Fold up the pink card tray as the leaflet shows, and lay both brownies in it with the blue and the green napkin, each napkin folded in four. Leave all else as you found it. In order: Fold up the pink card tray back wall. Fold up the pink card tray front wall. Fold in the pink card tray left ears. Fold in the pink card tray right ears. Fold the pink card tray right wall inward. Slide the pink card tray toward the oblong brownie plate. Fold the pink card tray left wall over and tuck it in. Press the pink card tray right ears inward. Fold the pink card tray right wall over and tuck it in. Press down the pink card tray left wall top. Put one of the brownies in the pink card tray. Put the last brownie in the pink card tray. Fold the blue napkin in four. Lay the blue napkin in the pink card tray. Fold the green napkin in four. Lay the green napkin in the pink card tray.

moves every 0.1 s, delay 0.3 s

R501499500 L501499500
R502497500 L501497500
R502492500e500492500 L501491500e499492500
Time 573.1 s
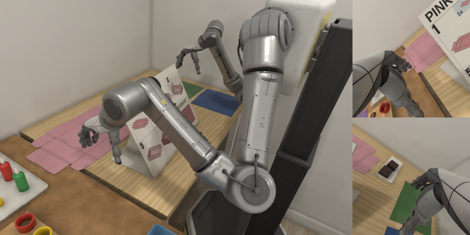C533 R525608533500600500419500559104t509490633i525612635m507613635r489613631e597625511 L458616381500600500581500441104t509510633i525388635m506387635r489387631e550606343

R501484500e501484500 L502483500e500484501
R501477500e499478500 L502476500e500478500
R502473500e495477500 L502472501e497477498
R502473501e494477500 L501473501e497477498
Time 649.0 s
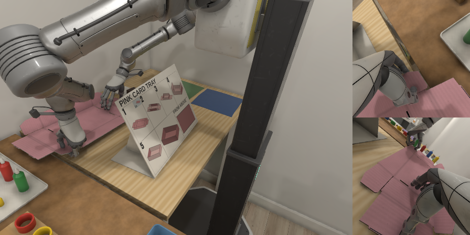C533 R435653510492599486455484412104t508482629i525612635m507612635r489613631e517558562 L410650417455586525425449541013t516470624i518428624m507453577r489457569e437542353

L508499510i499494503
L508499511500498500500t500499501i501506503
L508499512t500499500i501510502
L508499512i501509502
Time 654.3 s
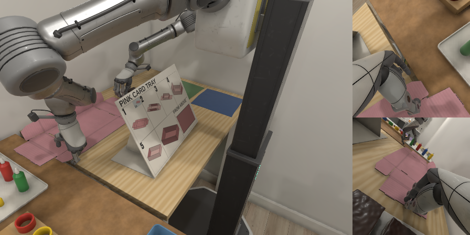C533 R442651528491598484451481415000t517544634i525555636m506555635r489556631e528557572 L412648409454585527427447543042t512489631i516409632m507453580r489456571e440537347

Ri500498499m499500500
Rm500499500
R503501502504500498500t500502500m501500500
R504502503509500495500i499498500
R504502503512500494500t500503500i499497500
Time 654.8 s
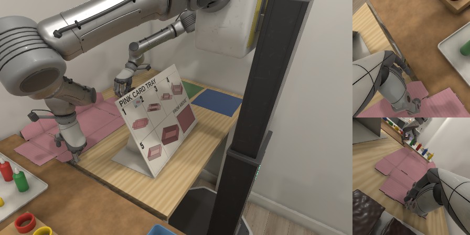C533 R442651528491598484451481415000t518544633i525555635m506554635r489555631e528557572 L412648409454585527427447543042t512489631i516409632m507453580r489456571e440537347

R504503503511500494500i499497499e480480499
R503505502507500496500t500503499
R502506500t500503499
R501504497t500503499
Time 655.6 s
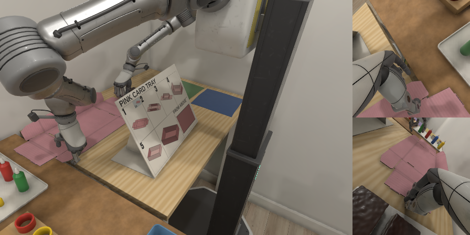C533 R443654530500600500450500413000t517544634i525555635m507554635r489555631e520550572 L412648409454585527427447543042t512489631i516409632m507453580r489456571e440537347

R497500492t503529485
R497500493t503528485i498482491
R498500493t503528486
R499497495t503527486
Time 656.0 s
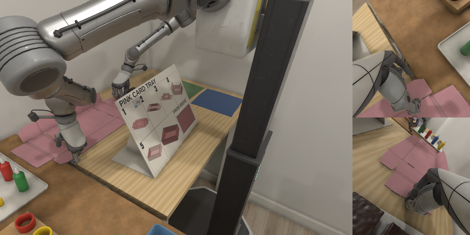C533 R441654527500600500450500413000t518546633i522555635m506551634r489555631e518550570 L412648409454585527427447543042t512489631i516409632m507453580r489456571e440537347

R500495497t503527486
R498495495t503526486
R497497492t503526487
R498500493t504518492i497486494m500497499
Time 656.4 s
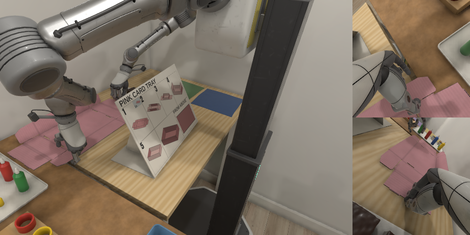C533 R440654524501600500450500413000t518548633i525555635m506551633r489555631e517550569 L412648409454585527427447543042t512489631i516409632m507453580r489456571e440537347

R500502497t502509496i498491497m501500500
R501502500t500501499i499496499m500502501
R502503500t500497500i500499500m500503501
hold
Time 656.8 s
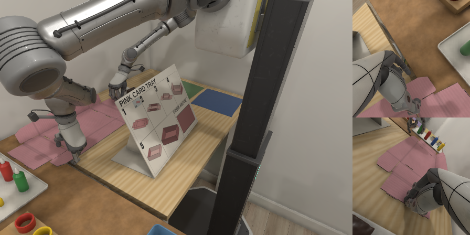C533 R439654522500600500450500413000t518548633i526555635m506551634r489555631e515550567 L412648409454585527427447543042t512489631i516409632m507453580r489456571e440537347

hold
R502503501i500501500
hold
L501499501
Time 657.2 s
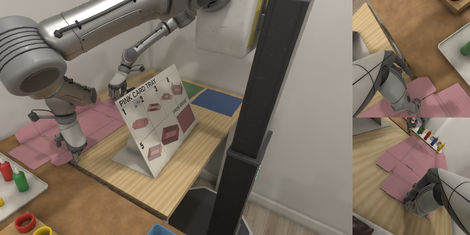C533 R439654522500600500450500413000t517543633i525553635m506553635r489555631e515551567 L412648409454585527427447543042t512489631i516409632m507453580r489456571e440537347

L498505503
R502501502 L495511504
L496512503
Ri500499500 L499510502
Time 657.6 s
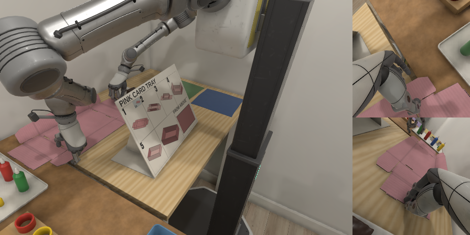C533 R439654522500600500450500413000t517543633i525554635m506554635r489555631e515551567 L412648409454585527427447543042t512489631i516409632m507453580r489456571e440537347

Rt503513495i498493497m500497498 L501508501
Rt501506498i499497499m500499499 L500507501
Rt500501500i499499500m501500500 L497504503
L495501504
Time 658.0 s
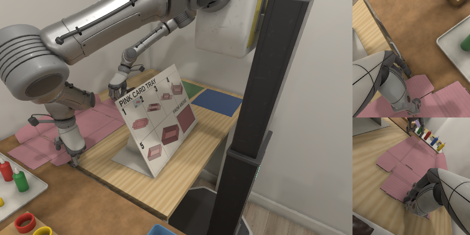C533 R439654522500600500450500413000t517543633i526554635m506554635r489555631e515551567 L411654411454585527427447543042t512489631i516409632m507453580r489456571e440541349

L493499505
L493499505
L493499505
L494499504
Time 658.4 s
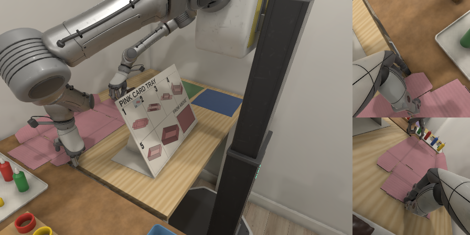C533 R439654522500600500450500413000t517543633i525554636m507554635r489555631e515551567 L409655412454585527427447543042t512489631i516409632m507453580r489456571e439543351

R502501501 L496496503i500501500
L499494502
L501493500
L501493500
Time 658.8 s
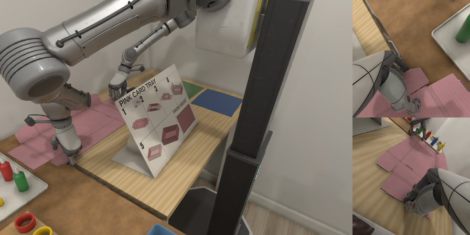C533 R439654522500600500450500413000t517543633i525554636m507554635r489555631e515551567 L406655413454585527427447543042t512489631i516408632m507453580r489456571e438543353

L501492500
L501492500
L501493500
L501493501
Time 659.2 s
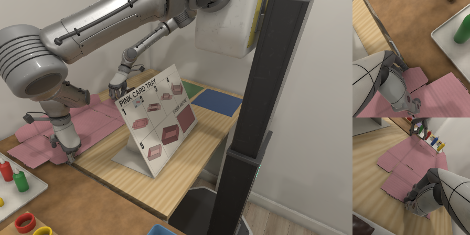C533 R439654522500600500450500413000t517543633i525554636m507554635r489555631e515550567 L405653414454585527427447543042t512489631i516409632m507453580r489456571e438542353

L501493501
L501493500i501500501
hold
hold
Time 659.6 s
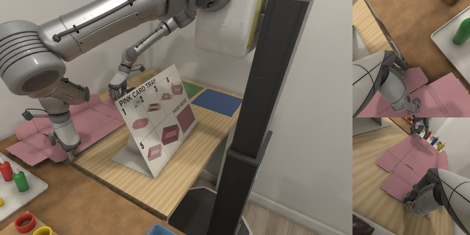C533 R439654522500600500450500413000t517543633i525554636m507554635r489555631e515550567 L405650414454585527427447543042t512489631i516409632m507453580r489456571e437540352

L501499501i500501500
hold
Li500501499
hold
L501498500502500500500
L502498498507499500500i499501500
L502498497510499501500
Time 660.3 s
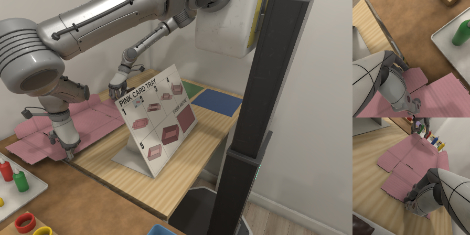C533 R439654522500600500450500413000t517543633i525554636m507554635r489555631e515550567 L405649414454585527427447543042t512489631i517409632m507453580r489456571e437539351

L502498496511499501500
Ri500499499 L502497497512499501500i500499500
L502498497512499501500
L503498499509500501500
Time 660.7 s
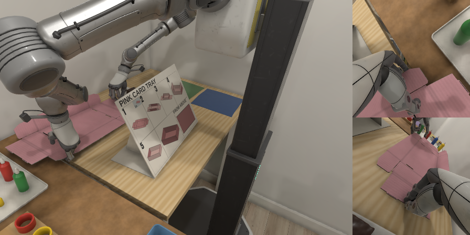C533 R439654522500600500450500413000t517543633i525554636m507554635r489555631e515550567 L406649413454582533427443538042t512489631i516410632m507453580r489456571e439537348

L505498504505500500500
L507499508
L507499510500500500500
Rt500502500 L507499510i500501500
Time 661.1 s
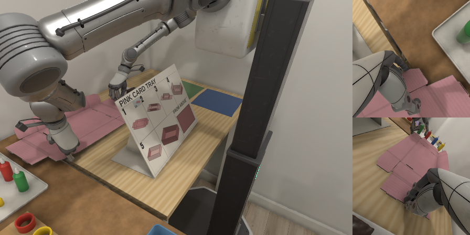C533 R439654522500600500450500413000t518544633i525555635m507554635r489555631e515551567 L406648412452575545427437528042t512489631i516409632m507453580r489456571e443535342

Rt500503500i499497499m499500500 L507499510
Rt500503500 L506499507
hold
hold
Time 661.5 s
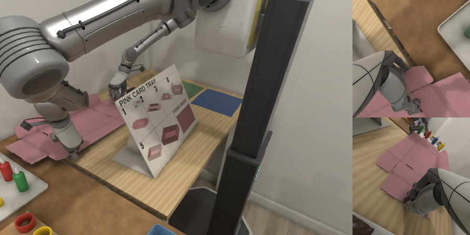C533 R439654522500600500450500413000t518544633i525555635m507554635r489555631e515551567 L408648415452575546427437527042t512489631i516408632m507453580r489456571e443537343

hold
L503499504
Rt500502499i499498500 L505499508
L507498511
L507498511
